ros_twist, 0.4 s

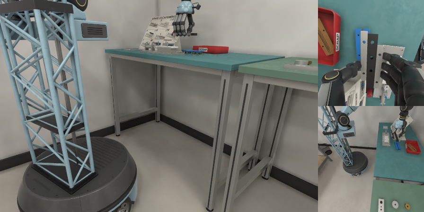R 665 -294 983, 1 -1 -100, -96 26 -1, 51, tips 0 -38 176, 30 37 178, 0 37 178, -30 37 178. Base. Camera -510 -825 951, 80 49 -35, 53 -85 1

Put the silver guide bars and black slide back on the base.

twist: {linear: {x: -0.141, y: 0.181, z: -0.007}, angular: {x: 0.01, y: 0.00, z: -0.10}}
gripper: {position: 0.036}
thumb: {thumb_x: 0.000, thumb_y: -0.002, thumb_z: 0.000}
index: {index_x: 0.000, index_y: 0.000, index_z: 0.000}
middle: {middle_x: 0.000, middle_y: 0.000, middle_z: 0.000}
ring: {ring_x: 0.000, ring_y: 0.000, ring_z: 0.000}
cmd_vel: {linear: {x: 0.000, y: 0.000}, angular: {z: 0.000}}
